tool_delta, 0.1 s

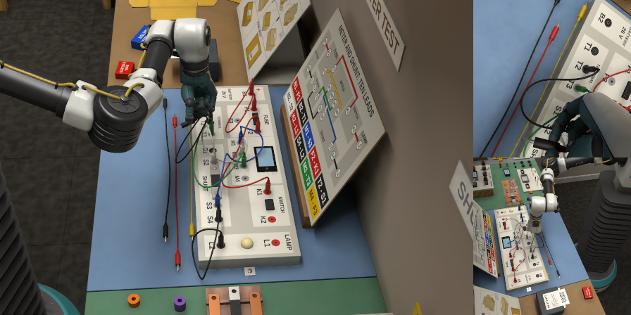R -74 986 1124, -2 74 -68, 13 67 73, 1, tips 16 35 106, 20 56 107, 6 45 63, -10 43 56, -22 42 51. Base. Camera 1131, 2 69 72, 100 -3 0

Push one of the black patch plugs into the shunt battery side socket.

R487510497496497520499t502509496i501492496m500500500r500500500l501500500 B500500500
